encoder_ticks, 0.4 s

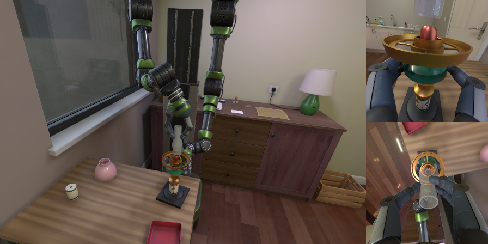R joints -28 22 87 30 -82 133, 554 87 1083, 0 0 -100, -21 -98 0, 18, tips 0 -19 143, 12 12 145, -12 20 146. L joints -6 1 44 125 -60 -55, 550 83 921, 98 -19 0, -19 -98 0, 67, tips 0 43 145, 12 -38 147, -12 -44 147. Torso joints 820. Base. Camera 1175 179 1420, -91 -11 -41, -14 99 6
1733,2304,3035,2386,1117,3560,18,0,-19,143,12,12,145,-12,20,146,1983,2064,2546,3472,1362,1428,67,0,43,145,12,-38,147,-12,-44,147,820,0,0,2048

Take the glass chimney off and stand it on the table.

1737,2306,3071,2386,1081,3577,3,0,6,132,12,-6,136,-12,-6,135,1988,2063,2548,3467,1362,1429,52,0,1,132,12,-10,140,-12,-8,139,820,0,0,2048
